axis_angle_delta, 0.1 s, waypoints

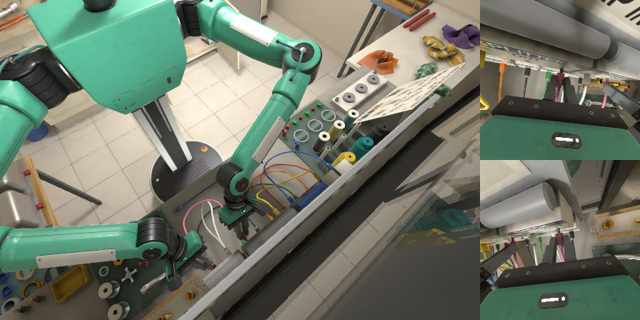R 677 -175 215, 49 24 -84, 0 -96 -27, 15. L 679 -37 213, 50 -25 -83, -2 -96 27, 15. Base. Camera 756 -107 923, -35 28 -89, 63 78 0

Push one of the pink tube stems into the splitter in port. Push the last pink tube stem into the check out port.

right position: 0.5 0.0 0.0; rotation: 0.31 0.19 -0.93 0.8; gripper: 0.0
left position: 0.6 -0.1 0.0; rotation: -0.43 -0.76 0.48 0.2; gripper: 0.0
base: 0.0 0.0 0.0
